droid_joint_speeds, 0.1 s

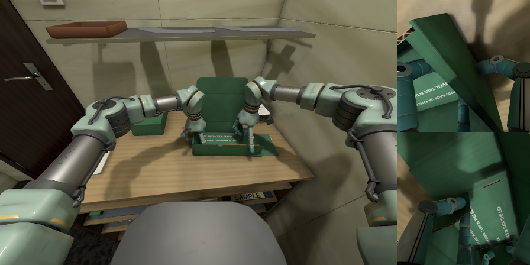R joints 99 31 -110 76 -106 92 71, 587 -221 48, -1 0 -100, -55 83 1, 72, tips 0 -6 143, 100 59 123, -7 6 139. L joints 88 10 -95 70 -118 97 119, 575 7 23, 1 -7 -100, 2 100 -7, 42, tips 0 28 133, 26 -15 134, -25 -15 134. Torso joints 257. Base. Head 0 43. Camera 109 -1 517, 73 0 -69, 0 -100 0

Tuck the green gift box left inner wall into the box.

[0.00, 0.00, 0.00, 0.00, 0.00, 0.00, 0.00, 0.60, 0.000, 0.000, 0.000, 0.000, 0.000, 0.000, 0.000, 0.000, 0.000, 0.00, 0.00, 0.00, 0.00, 0.00, 0.00, 0.00, 0.71, 0.000, 0.000, 0.000, 0.000, 0.000, 0.000, 0.000, 0.000, 0.000, 0.000, 0.000, 0.000, 0.00, 0.00, 0.00]
